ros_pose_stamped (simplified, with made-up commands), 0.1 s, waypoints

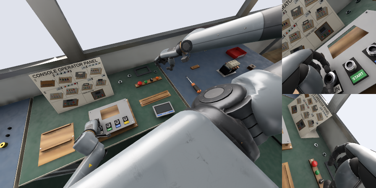R 421 -397 289, 0 0 -100, 91 42 0, 19, tips 17 22 108, 26 70 109, 6 44 75, -13 40 66. L 386 96 56, 1 2 -100, -99 12 -1, 12, tips 17 -26 107, 26 -66 109, 6 -44 72, -13 -40 64. Base. Head -33 57. Camera 108 -40 715, 45 -29 -84, -54 -84 0
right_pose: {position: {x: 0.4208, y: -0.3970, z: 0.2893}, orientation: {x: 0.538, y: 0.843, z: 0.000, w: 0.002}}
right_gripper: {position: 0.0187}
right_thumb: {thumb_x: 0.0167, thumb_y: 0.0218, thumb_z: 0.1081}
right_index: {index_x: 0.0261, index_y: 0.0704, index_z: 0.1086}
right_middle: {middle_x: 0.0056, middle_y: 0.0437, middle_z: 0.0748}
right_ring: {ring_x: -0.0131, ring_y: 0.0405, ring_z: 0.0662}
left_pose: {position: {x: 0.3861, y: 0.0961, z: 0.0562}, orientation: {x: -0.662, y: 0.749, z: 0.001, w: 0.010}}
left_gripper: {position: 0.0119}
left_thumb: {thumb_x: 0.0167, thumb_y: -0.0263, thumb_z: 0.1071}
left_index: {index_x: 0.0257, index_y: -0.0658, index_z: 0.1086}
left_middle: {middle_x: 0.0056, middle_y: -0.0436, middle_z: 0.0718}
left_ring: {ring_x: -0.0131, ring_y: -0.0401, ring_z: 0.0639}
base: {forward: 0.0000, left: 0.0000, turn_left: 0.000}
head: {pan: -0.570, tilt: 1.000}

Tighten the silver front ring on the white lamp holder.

right_pose: {position: {x: 0.4217, y: -0.3954, z: 0.2897}, orientation: {x: 0.533, y: 0.846, z: -0.001, w: 0.006}}
right_gripper: {position: 0.0185}
right_thumb: {thumb_x: 0.0167, thumb_y: 0.0219, thumb_z: 0.1081}
right_index: {index_x: 0.0257, index_y: 0.0706, index_z: 0.1095}
right_middle: {middle_x: 0.0056, middle_y: 0.0436, middle_z: 0.0740}
right_ring: {ring_x: -0.0133, ring_y: 0.0407, ring_z: 0.0659}
left_pose: {position: {x: 0.3891, y: 0.0939, z: 0.0551}, orientation: {x: -0.357, y: 0.934, z: 0.000, w: 0.002}}
left_gripper: {position: 0.0000}
left_thumb: {thumb_x: 0.0196, thumb_y: -0.0452, thumb_z: 0.1002}
left_index: {index_x: 0.0247, index_y: -0.0478, index_z: 0.0996}
left_middle: {middle_x: 0.0056, middle_y: -0.0436, middle_z: 0.0697}
left_ring: {ring_x: -0.0131, ring_y: -0.0401, ring_z: 0.0619}
base: {forward: -0.0002, left: 0.0001, turn_left: 0.001}
head: {pan: -0.569, tilt: 1.000}
